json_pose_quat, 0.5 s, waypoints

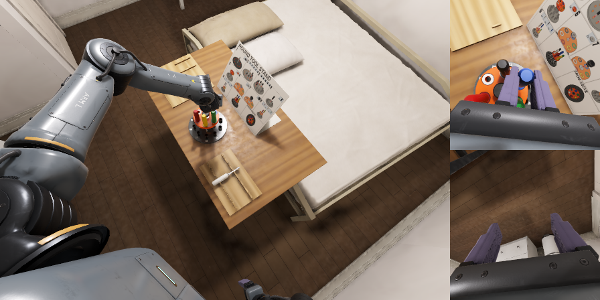R 63 -173 171, -20 15 -97, -60 -80 0, 80. L 614 424 240, 52 38 -77, 58 -81 0, 23. Base. Camera 204 34 1013, 29 22 -93, 61 -79 0
{"right": {"position": [0.063, -0.173, 0.171], "rotation": [0.040, -0.942, 0.311, 0.119], "gripper": 0.080}, "left": {"position": [0.614, 0.424, 0.240], "rotation": [0.106, -0.895, -0.288, -0.322], "gripper": 0.023}, "base": [0.000, 0.000, 0.000]}

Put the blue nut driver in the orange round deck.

{"left": {"position": [0.613, 0.424, 0.195], "rotation": [0.106, -0.895, -0.288, -0.323], "gripper": 0.000}}
